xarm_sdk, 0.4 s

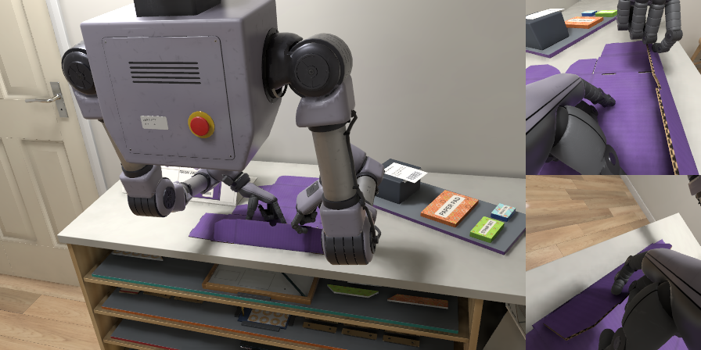R 314 -135 52, 16 -5 -98, -36 93 -11, 27, tips 15 18 108, 23 75 110, 5 43 74, -11 40 66, -27 37 59. L 356 21 7, -42 -17 -89, -38 92 1, 82, tips 14 22 118, 26 -107 124, 5 -44 74, -11 -40 66, -27 -37 60. Base. Camera -794 -418 829, 83 31 -47, 31 -95 -9
right.set_servo_cartesian([314.1, -134.8, 52.0, -173.6, 7.6, -158.1])
right.set_gripper_position(237)
right.move_thumb(15.4, 17.5, 108.4)
right.move_index(23.5, 75.3, 110.0)
right.move_middle(5.0, 43.3, 74.2)
right.move_ring(-11.3, 40.0, 66.1)
right.move_little(-27.0, 37.5, 59.5)
left.set_servo_cartesian([355.8, 20.7, 7.3, 179.4, -26.9, -157.3])
left.set_gripper_position(724)
left.move_thumb(14.1, 21.7, 117.7)
left.move_index(26.0, -106.6, 123.9)
left.move_middle(5.0, -43.6, 74.4)
left.move_ring(-11.3, -40.2, 66.3)
left.move_little(-27.0, -37.5, 59.8)
base.move(0.0, 0.0, 0.0)

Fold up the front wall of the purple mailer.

right.set_servo_cartesian([319.8, -135.8, 42.9, -174.1, 7.9, -162.6])
right.set_gripper_position(230)
right.move_thumb(15.5, 17.6, 108.4)
right.move_index(23.7, 73.4, 109.7)
right.move_middle(5.0, 43.8, 74.3)
right.move_ring(-11.3, 39.3, 65.8)
right.move_little(-26.9, 37.5, 58.8)
left.set_servo_cartesian([346.7, 25.3, -3.2, 178.0, -27.1, -157.2])
left.set_gripper_position(593)
left.move_thumb(12.7, 16.2, 119.8)
left.move_index(25.0, -96.6, 126.9)
left.move_middle(5.0, -43.2, 74.5)
left.move_ring(-11.1, -40.2, 66.2)
left.move_little(-26.7, -37.0, 60.1)
